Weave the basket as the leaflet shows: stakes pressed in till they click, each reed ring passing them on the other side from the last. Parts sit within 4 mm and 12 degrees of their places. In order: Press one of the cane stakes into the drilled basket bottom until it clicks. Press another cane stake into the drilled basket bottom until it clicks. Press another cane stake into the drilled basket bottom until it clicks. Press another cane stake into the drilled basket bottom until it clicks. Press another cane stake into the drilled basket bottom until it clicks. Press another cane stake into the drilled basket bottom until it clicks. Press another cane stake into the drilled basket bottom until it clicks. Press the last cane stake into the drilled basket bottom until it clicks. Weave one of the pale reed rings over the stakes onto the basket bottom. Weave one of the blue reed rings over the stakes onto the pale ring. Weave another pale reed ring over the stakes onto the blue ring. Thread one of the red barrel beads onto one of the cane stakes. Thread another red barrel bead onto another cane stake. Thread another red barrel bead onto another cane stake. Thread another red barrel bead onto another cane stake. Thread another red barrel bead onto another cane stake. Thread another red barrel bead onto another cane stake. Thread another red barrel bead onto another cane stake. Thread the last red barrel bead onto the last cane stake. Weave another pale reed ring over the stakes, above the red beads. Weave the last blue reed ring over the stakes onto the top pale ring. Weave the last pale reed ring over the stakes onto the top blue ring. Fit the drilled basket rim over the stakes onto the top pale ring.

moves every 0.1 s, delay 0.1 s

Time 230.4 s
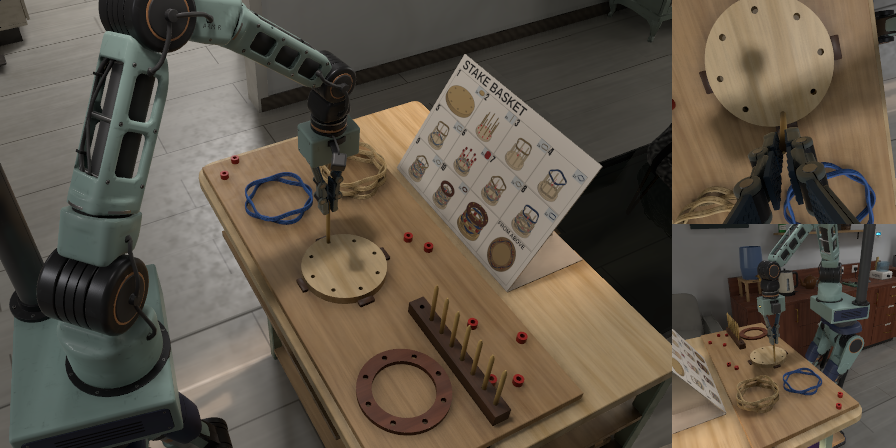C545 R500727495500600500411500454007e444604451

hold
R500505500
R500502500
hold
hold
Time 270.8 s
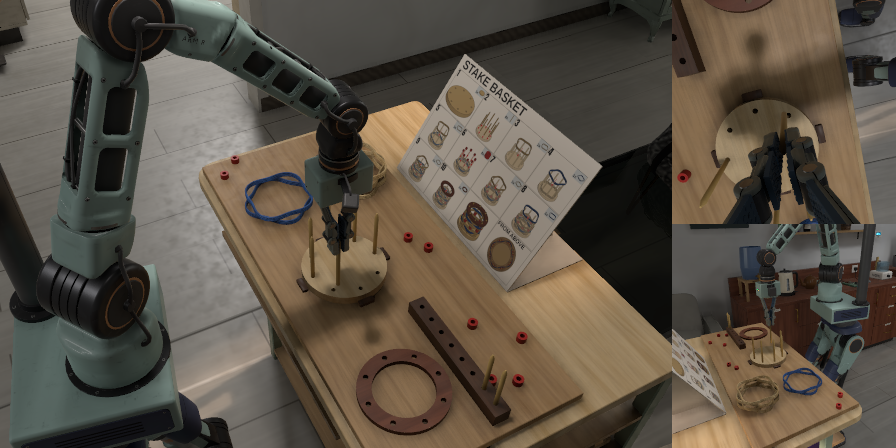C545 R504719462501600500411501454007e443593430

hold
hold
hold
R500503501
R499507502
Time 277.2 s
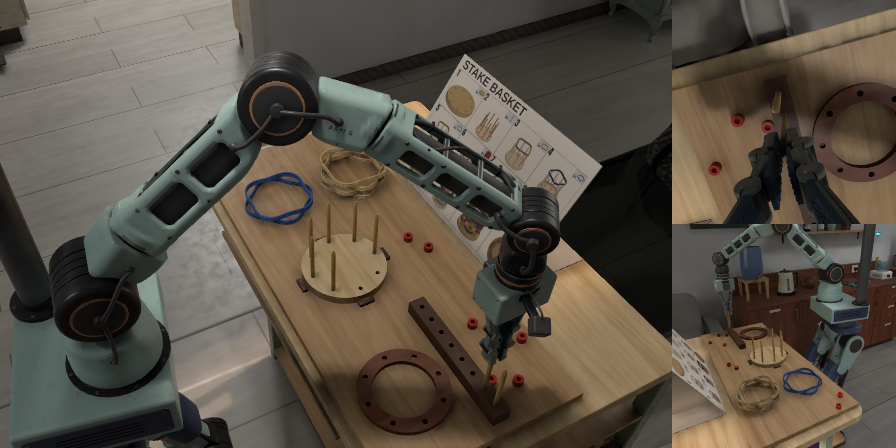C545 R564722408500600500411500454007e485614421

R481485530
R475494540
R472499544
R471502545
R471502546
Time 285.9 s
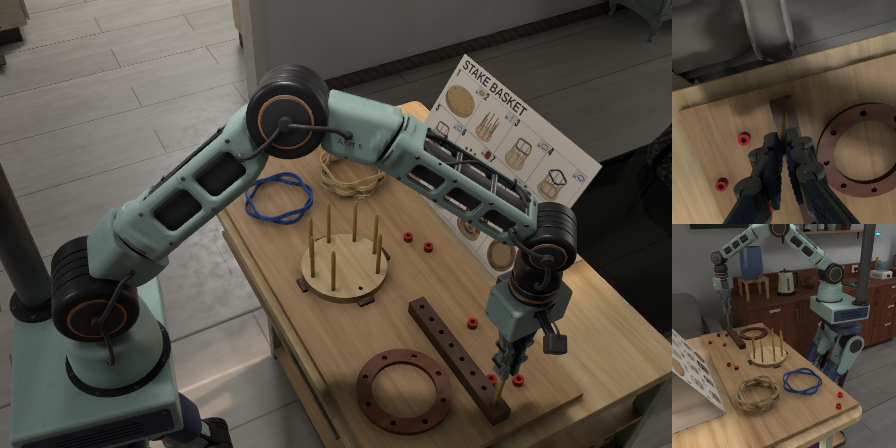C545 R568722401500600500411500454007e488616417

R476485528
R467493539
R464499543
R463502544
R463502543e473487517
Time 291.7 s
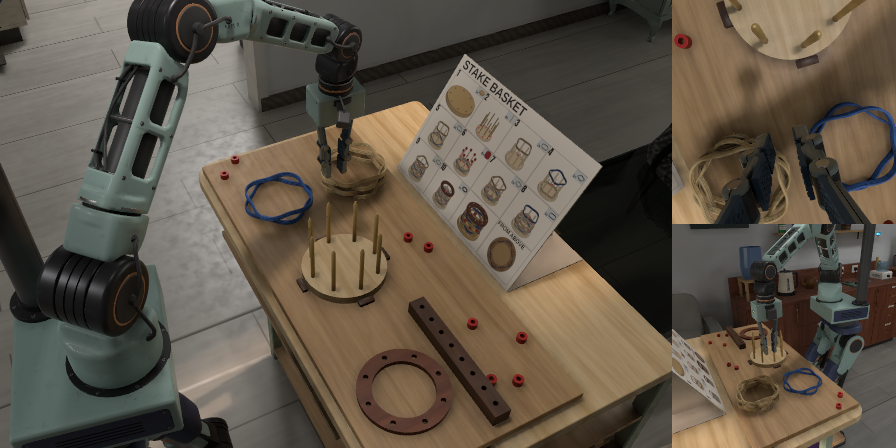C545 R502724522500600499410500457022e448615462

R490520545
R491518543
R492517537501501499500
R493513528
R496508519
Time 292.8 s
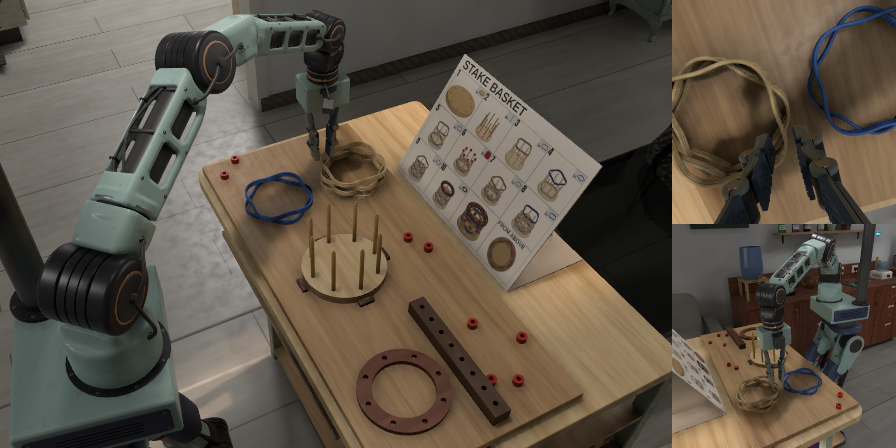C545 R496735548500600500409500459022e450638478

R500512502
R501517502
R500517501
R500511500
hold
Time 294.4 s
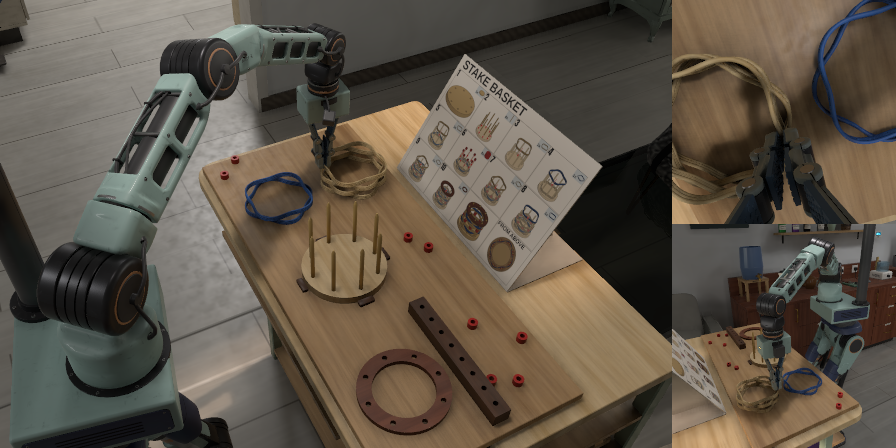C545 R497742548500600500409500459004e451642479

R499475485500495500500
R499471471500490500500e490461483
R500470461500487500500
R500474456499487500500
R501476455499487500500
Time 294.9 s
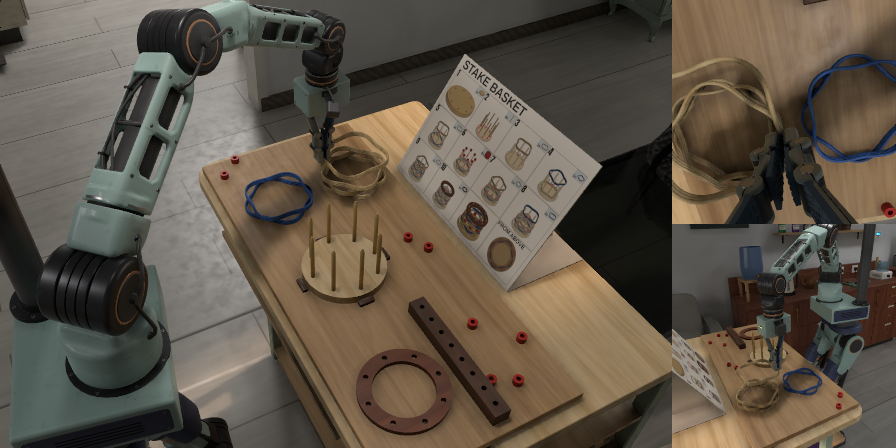C545 R496728535501600501416501446004e447626472

R501476454499487500500
R501478454498487500500
R500481453498487500500
R501487452499487500500
R501493449499486500500
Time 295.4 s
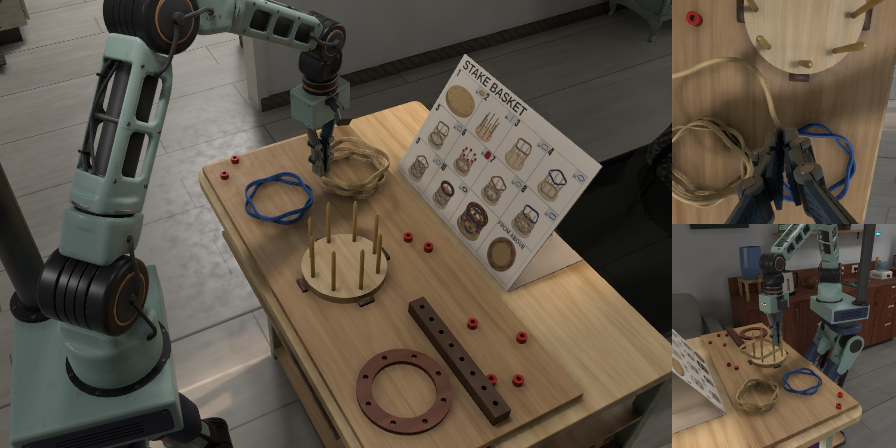C545 R496717510501600500432501427004e444607454

R501498449499487500500
R501501450499487500500
R501501449499487500500
R501501449499487500500
R500502455499489500500
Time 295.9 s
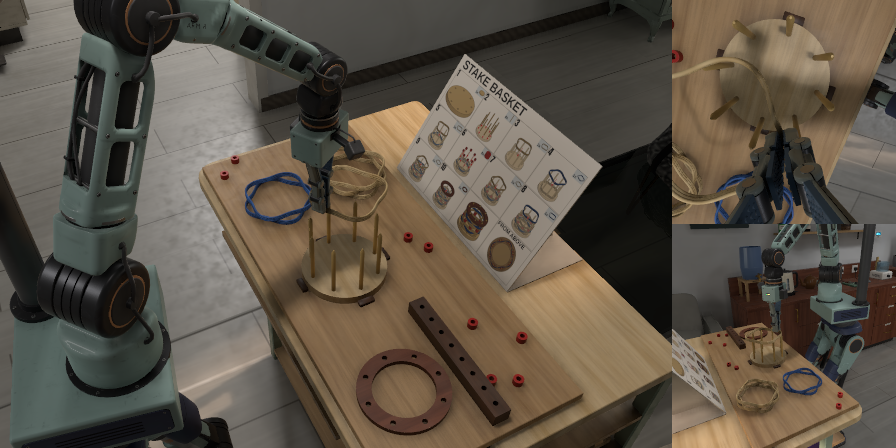C545 R497716482501600500452501412004e442595436

R500502462499490500500
R501503472499493500500
R500504481499495500500
R500503492
R500501498
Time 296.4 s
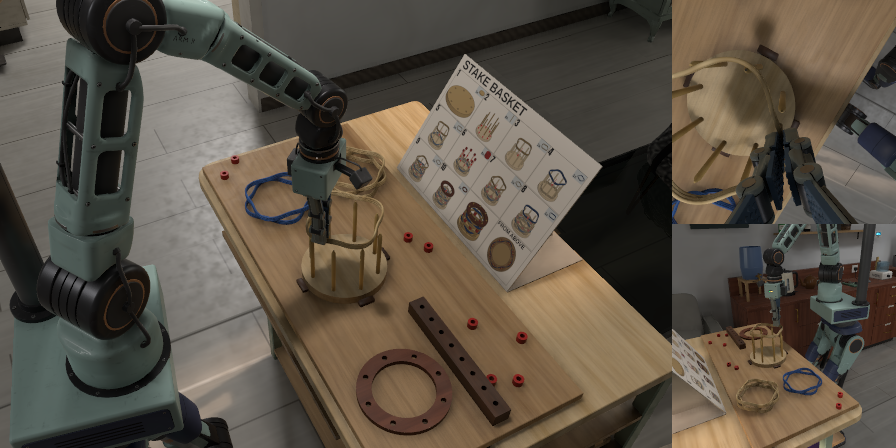C545 R496718466501600500466500406004e441591426

R500500500499500500500
hold
R500501501
R500503501
R500505502500501501500
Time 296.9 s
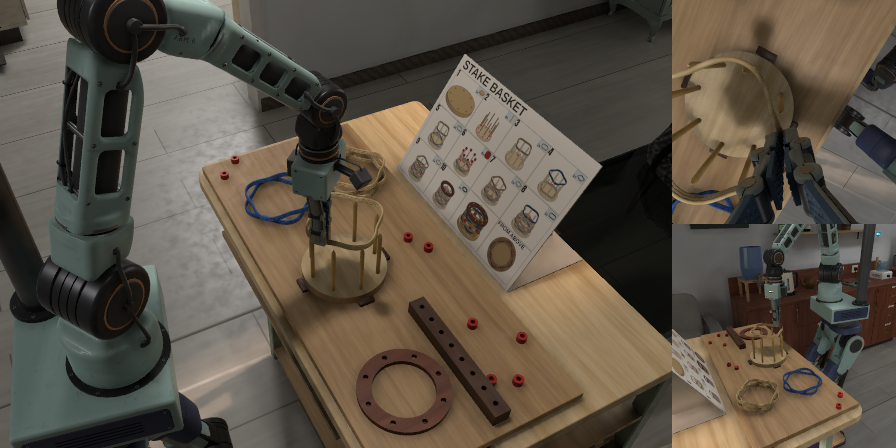C545 R496718466501600499466499406004e441591427

R500508502
R501510501
R500512500
R500514500
R500522500
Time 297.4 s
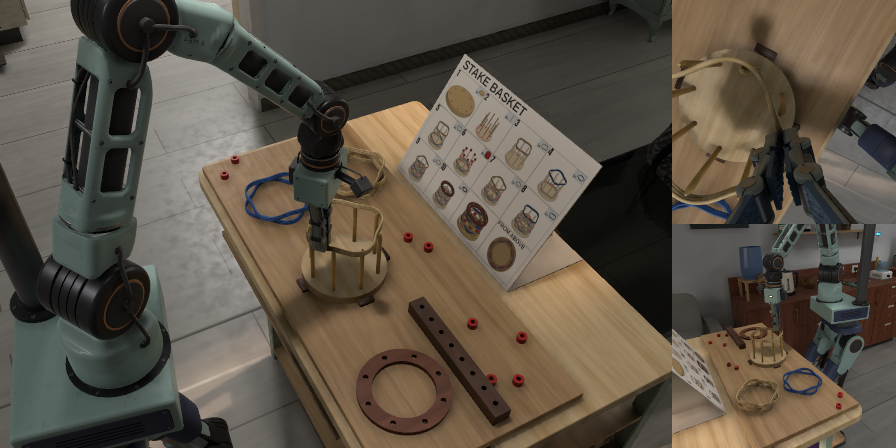C545 R496723467500600499465499406004e444593430

R500531500
R500535500
R500534501
R500530500
R500526500
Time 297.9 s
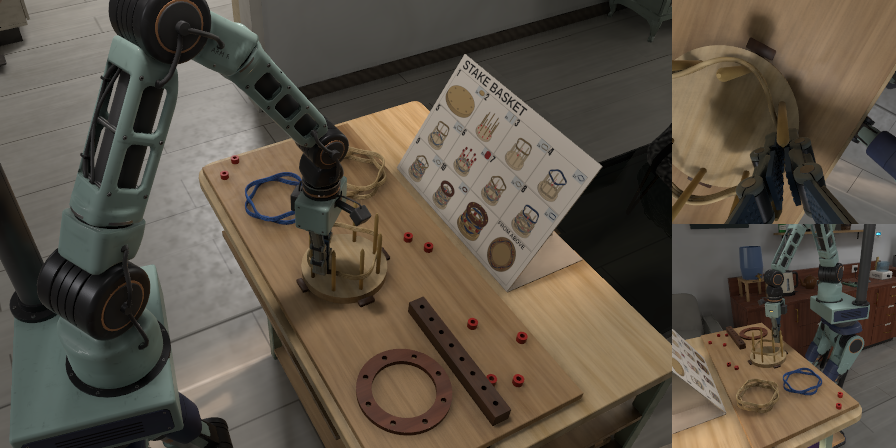C545 R496740467500600498465498406004e451599438

R500517500
R500510500
R500505500
hold
hold
R500500500
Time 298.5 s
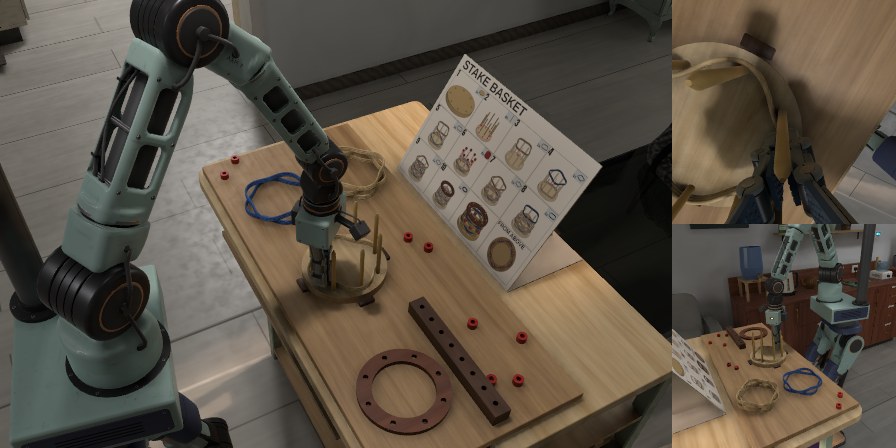C545 R497747467500600499465499406004e455603442

hold
hold
hold
R500500500500500500510
hold
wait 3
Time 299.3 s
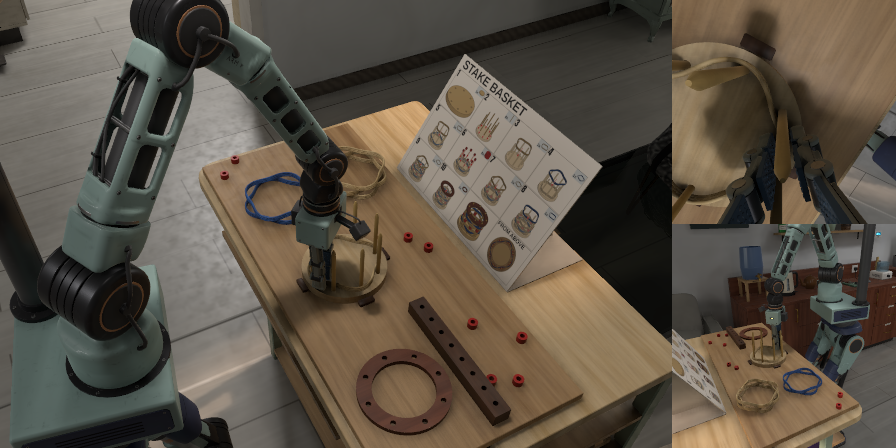C545 R497747467500600499465499406016e455603442

hold
R500489500
R500477500
R500464500
R500455500
R500452500
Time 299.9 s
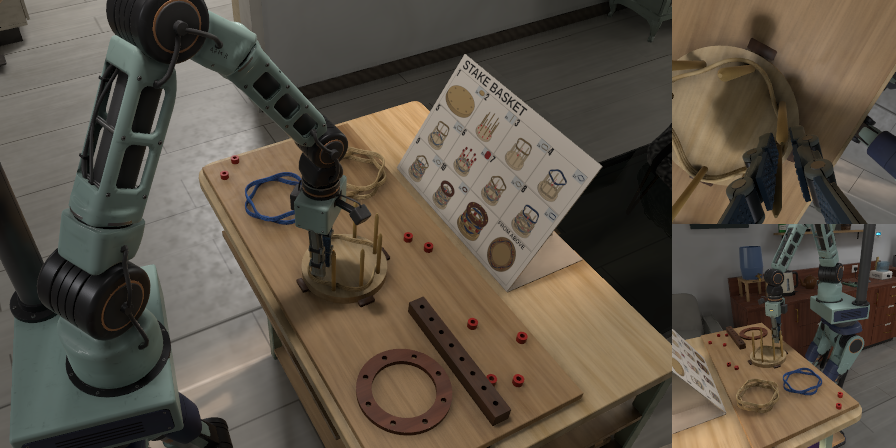C545 R497735467500600499465499406016e450598437

R499454502499499501506
R492465518499492501500
R483479536500484500500
R477491547500481500500
R476498549500481500500
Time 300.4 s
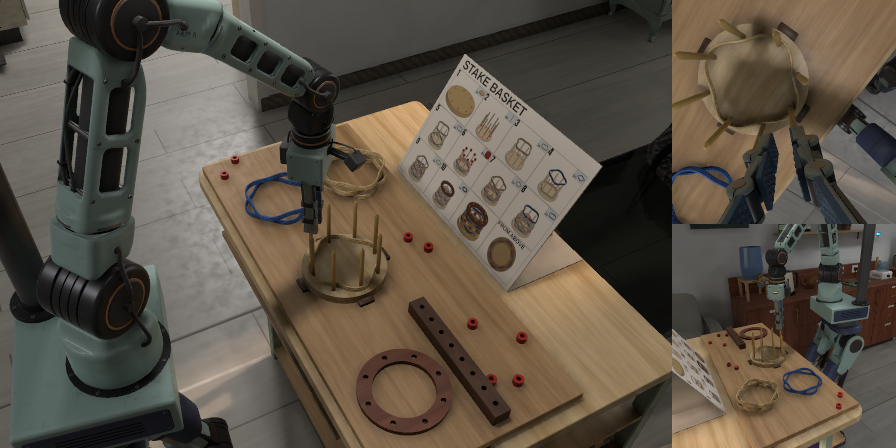C545 R492716477500600499480499402016e441592429

R477508549500480500500
R478518547501480501500
R481529540501480501500
R484537534501481500500
R485541531501482500500
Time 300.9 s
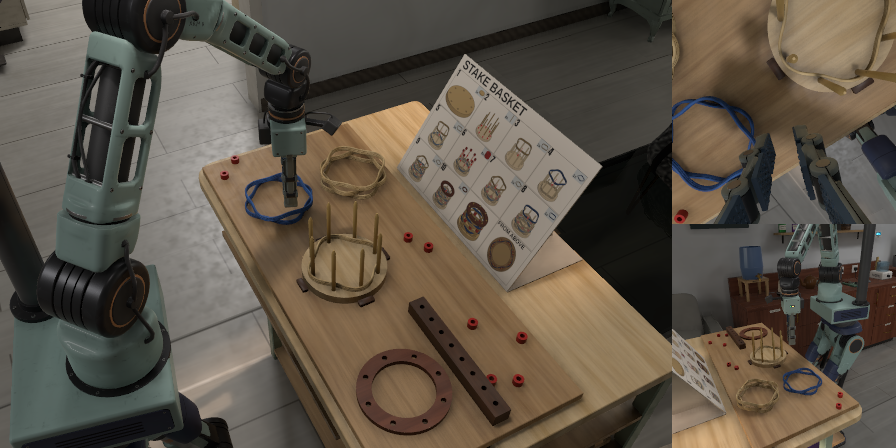C545 R480725501500600498517499401022e443599443

R486539528502483500500
R490530521502487500500
R494519513501491500500
R497509507
hold
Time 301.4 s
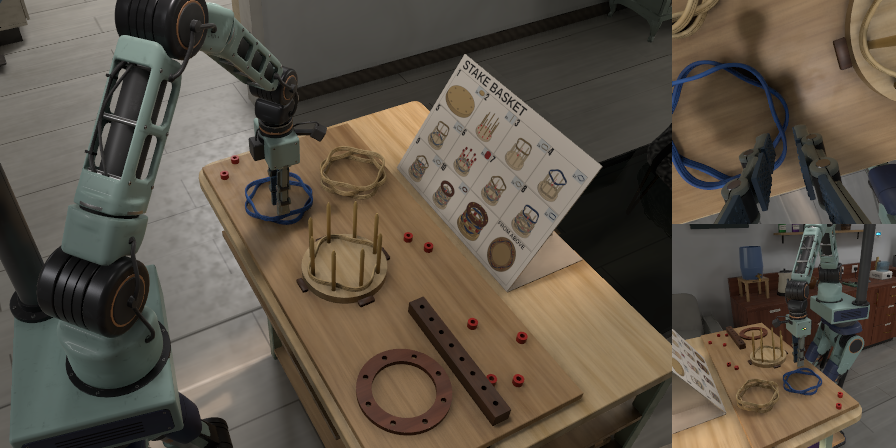C545 R475741513500600499540499408022e446609457

hold
R501500499501500500500
R500500500
hold
hold
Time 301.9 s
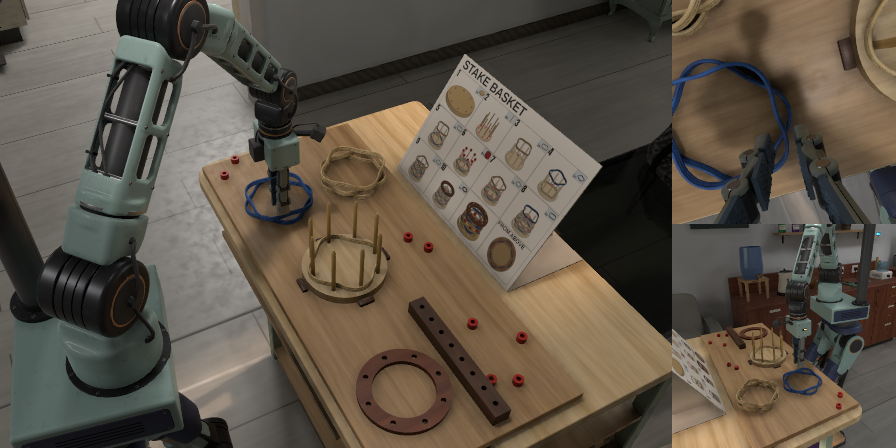C545 R475742513500600500540500409022e447610457

hold
R499506499
R498513498500499500500
R498517498
R499517499
R500511500
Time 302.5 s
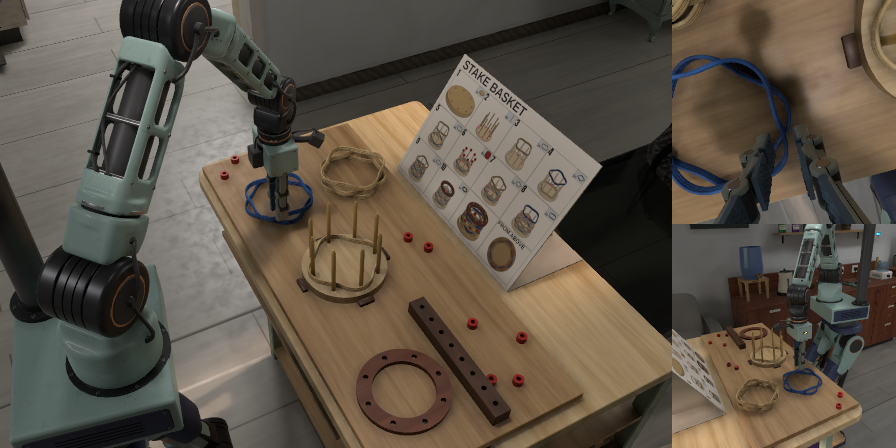C545 R474746512500600500541500409022e447611459

hold
hold
R500500500500500500478
R500500500
hold
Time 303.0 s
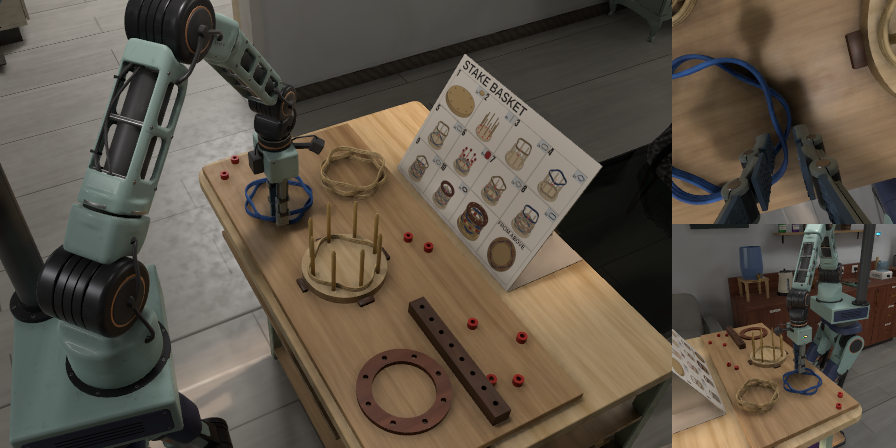C545 R474749512500600500541500409022e448613460

hold
hold
hold
hold
hold
R500492500
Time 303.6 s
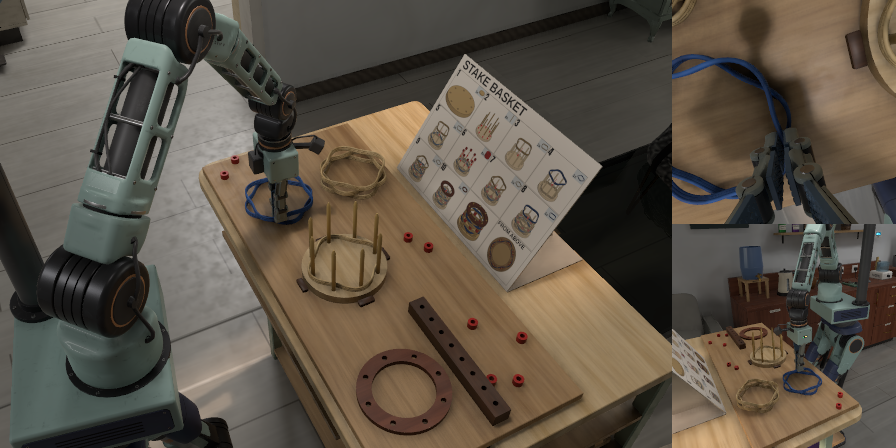C545 R474749512500600500541500409004e448613460

R501482498
R506469491
R512459482
R517453476
R520454472499500500500
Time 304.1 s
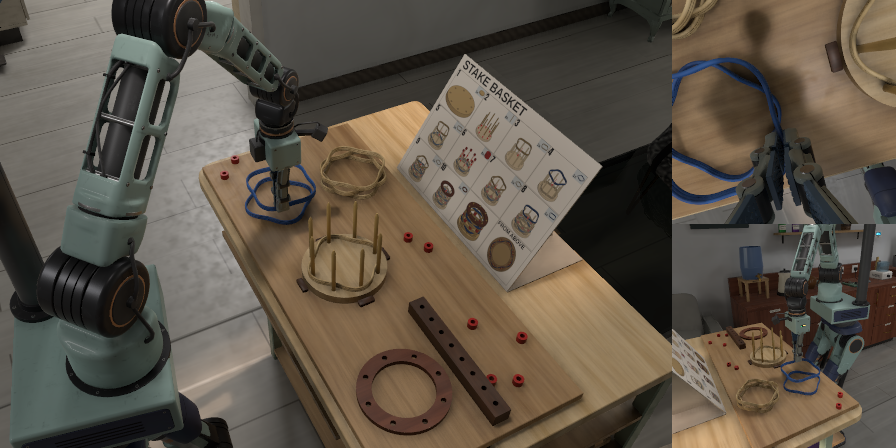C545 R477737509500600501541500409004e446606452

R522459469
R524465466
R528478460499499500500
R531491456
R534499454
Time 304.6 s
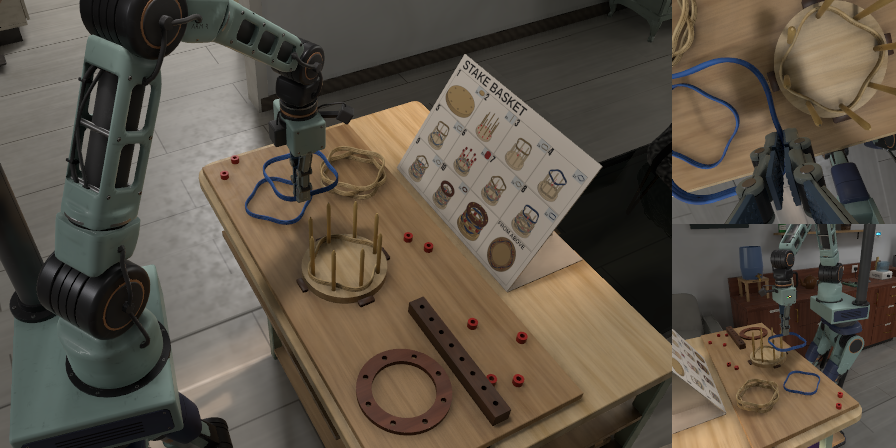C545 R489716491500600500542500409004e445595434

R533501455
R530502458499500499500
R527502463
R520503472
R513504482
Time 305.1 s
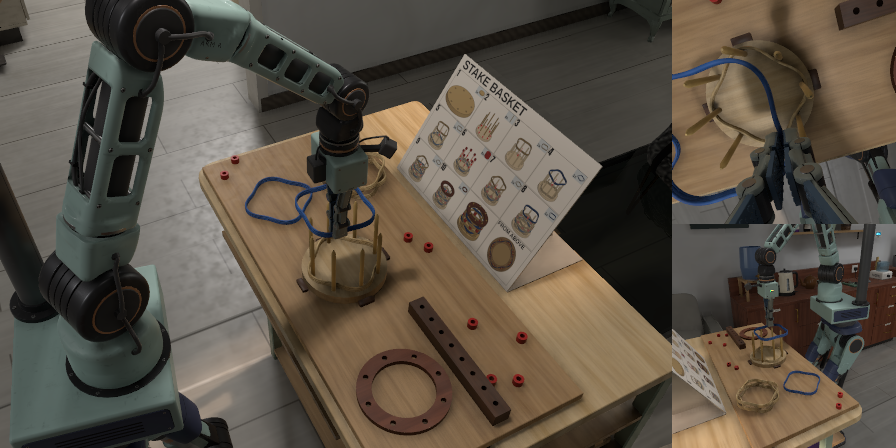C545 R505717467500600500542500409004e449593426

R506503492
hold
hold
hold
R500500501501499499500
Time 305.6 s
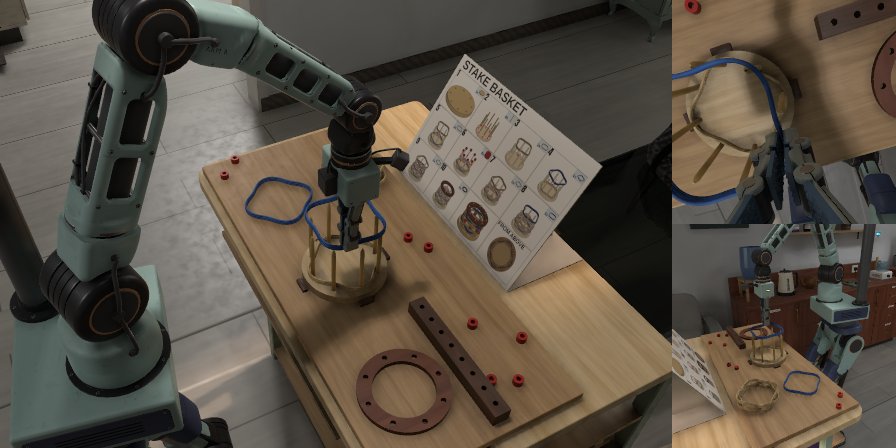C545 R509718463501600499542499409004e450593425

R500501501501499497500
R500503501
R500506501
R501509500
R500510500
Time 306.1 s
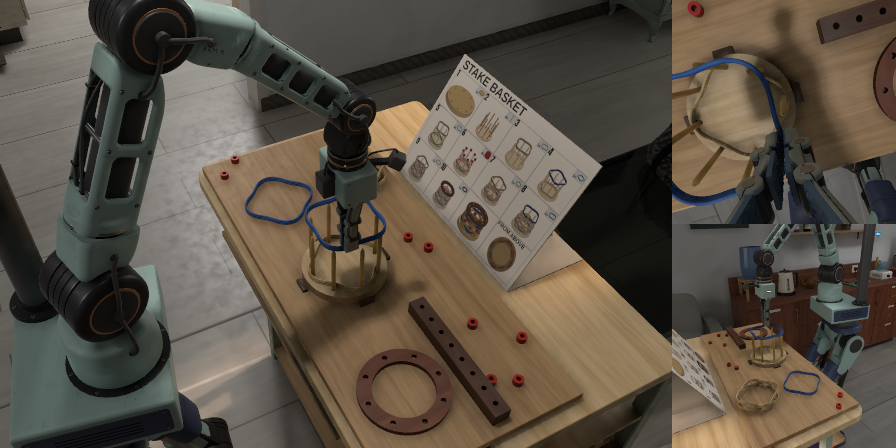C545 R509719463503600500543498410004e450593425

R500511500
R500512500
R500519500e507506510
R500527500e511509514
R500532501e515511515
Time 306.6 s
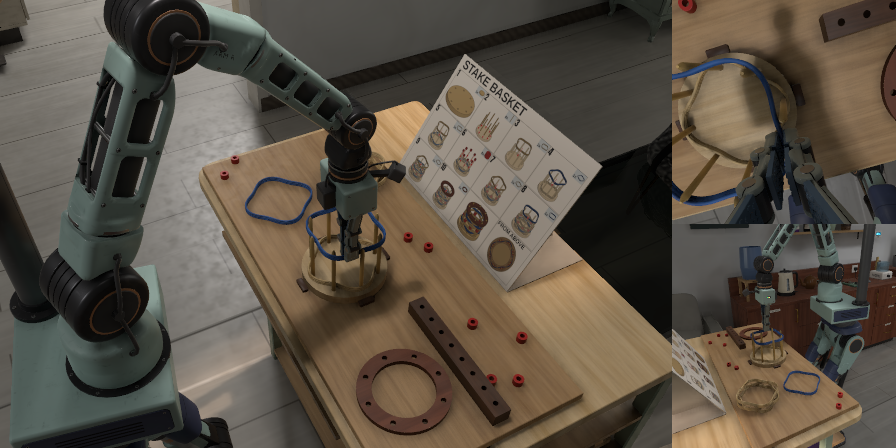C545 R509726463503600500543499410004e453595428

R500531500e516512513
R500527500e514511511
R500522500e511510508
R500515500e508507506
R500510500e505504504
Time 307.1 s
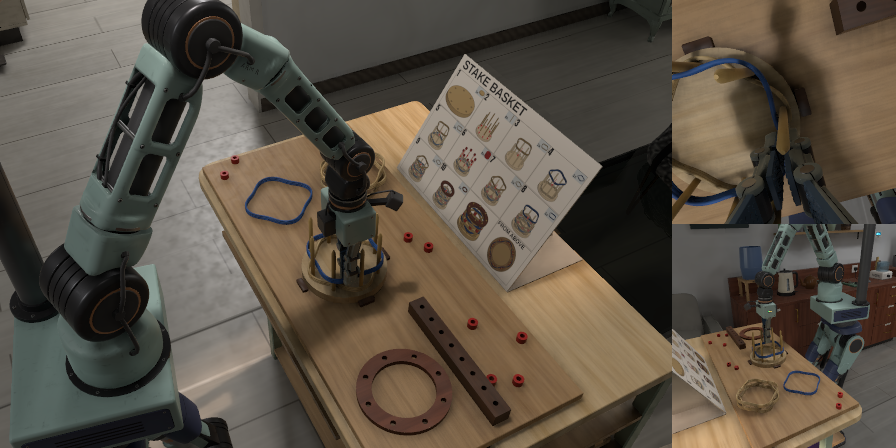C545 R509742463503600500543498410004e461602435

Re503502502
hold
hold
R500501500500500500510
hold
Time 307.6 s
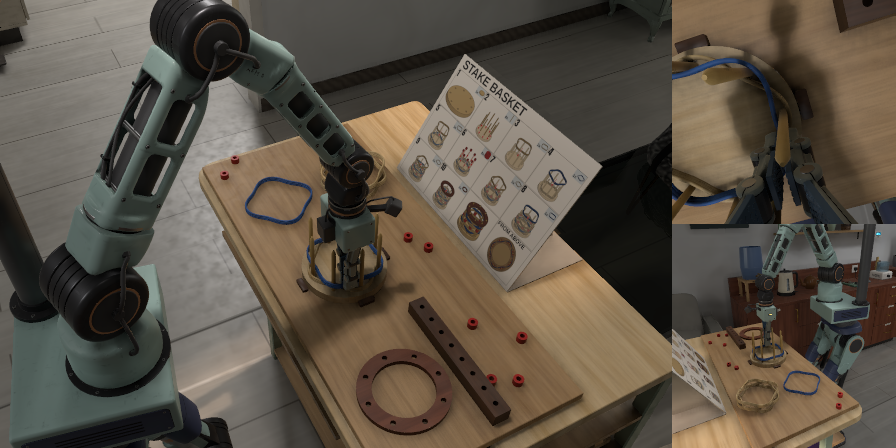C545 R509744463503600500543498410004e462603436

hold
hold
hold
hold
R500490500
R500479500
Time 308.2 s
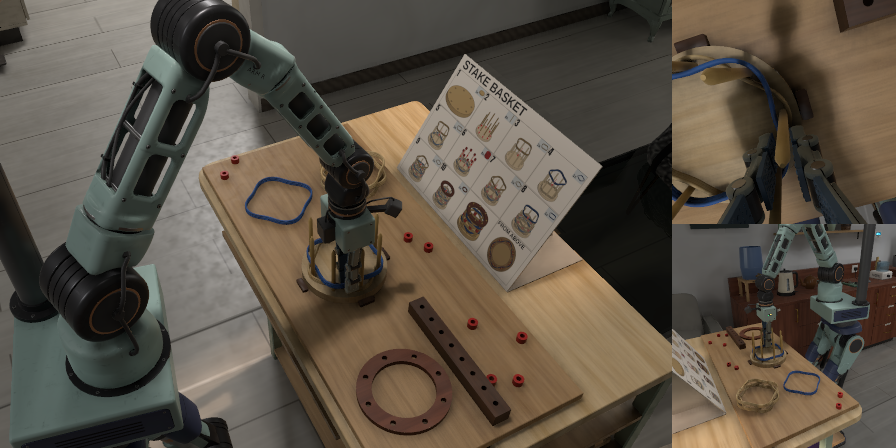C545 R509744463503600500543498410016e462603436

R500467500
R500460500
R500456500
R500457503500500500506
R498469519500506501500
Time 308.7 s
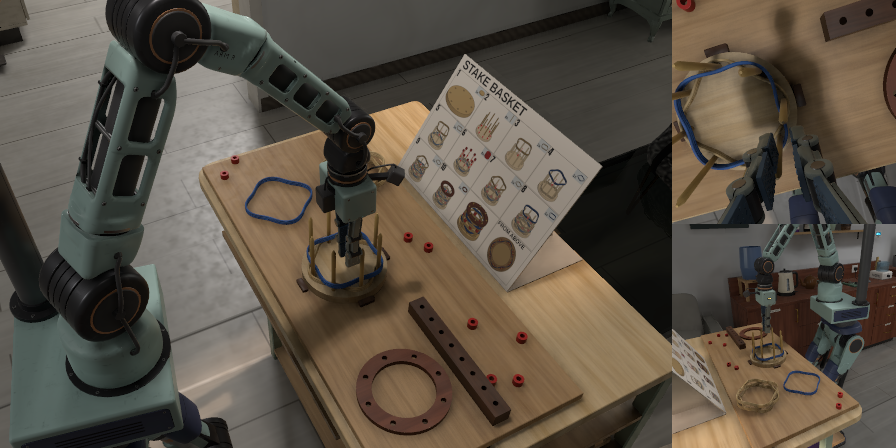C545 R509724463504600500543499410016e453595428

R496481537500512501500
R495492550500514501500
R495498552500515501500
R495500552500515501500
R495500552501514501500
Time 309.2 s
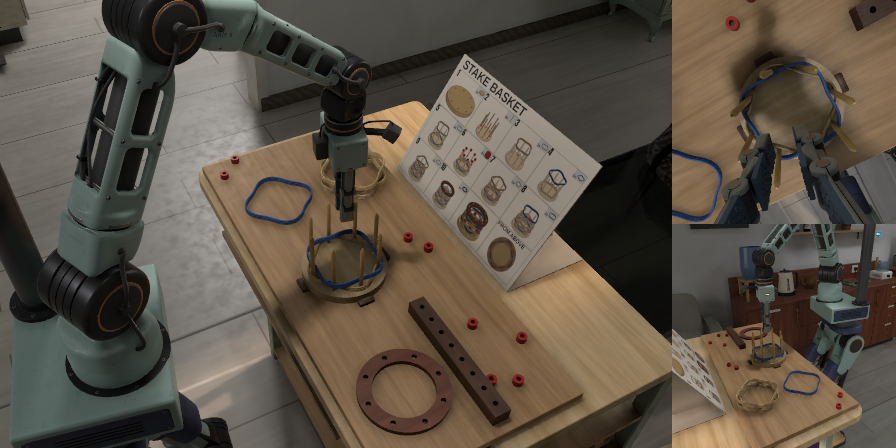C545 R507716485502600500521499402022e451597434

R495503552501514501500
R495508550501515501500
R495517548501515501500
R496524545501515500500
R496528543501515500500
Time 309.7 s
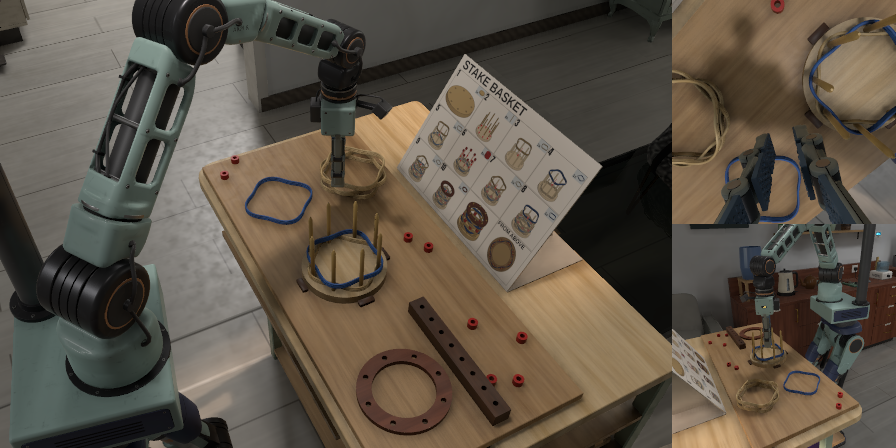C545 R504721512501600499493499400022e453608452

R496529542501514500500
R497528539501513500500
R497526536501513500500
R498520528501510500500
R499513518501506500500
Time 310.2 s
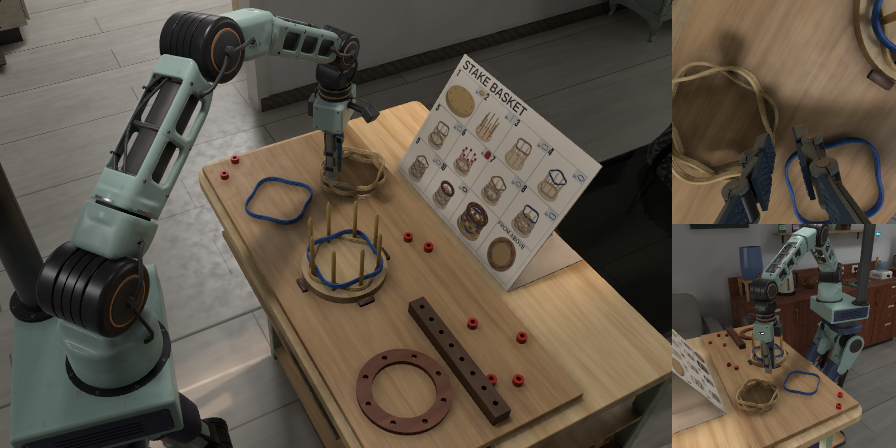C545 R502736534500600499468499405022e455626469

R500506508501503500500
hold
hold
hold
hold
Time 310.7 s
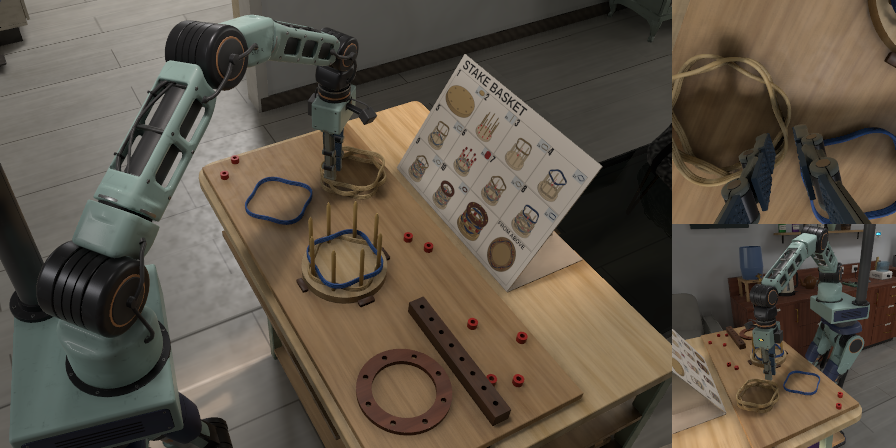C545 R502738537500600500465500406022e456631472

R500506500
R500513500501499500500
R500517500
R500516499
R500510499
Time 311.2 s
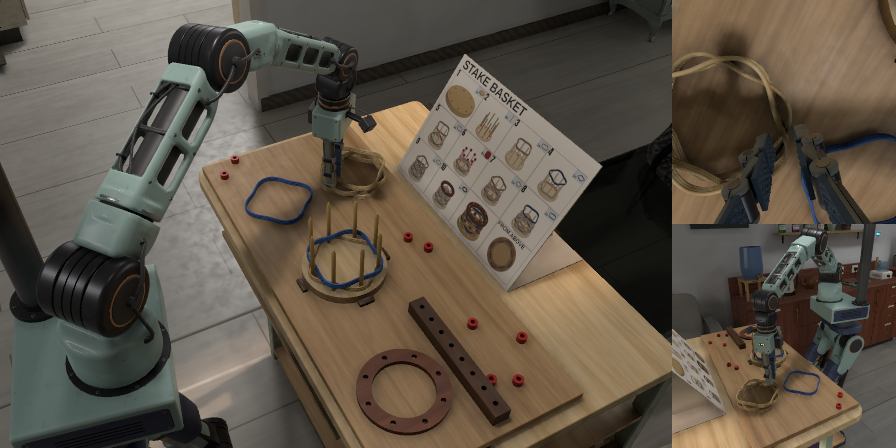C545 R502744537500600500466500406022e457633472

R500504500
hold
R500500500500500500478
hold
hold
hold
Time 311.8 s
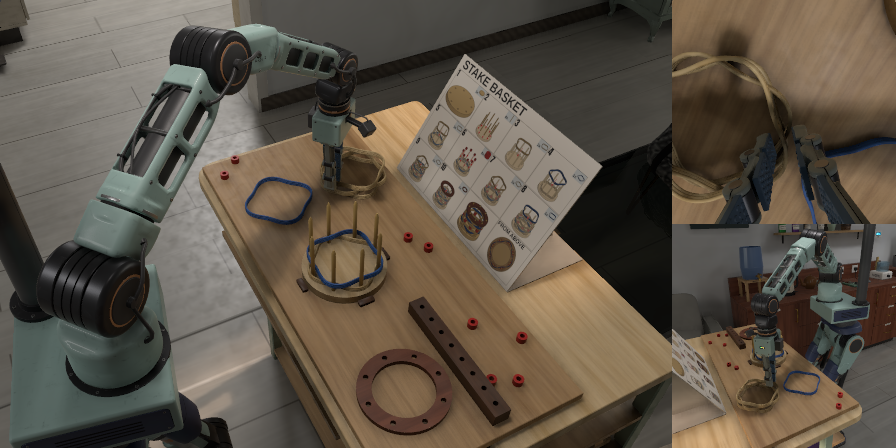C545 R502746537500600500466500406017e457634473

hold
hold
hold
hold
R500492500
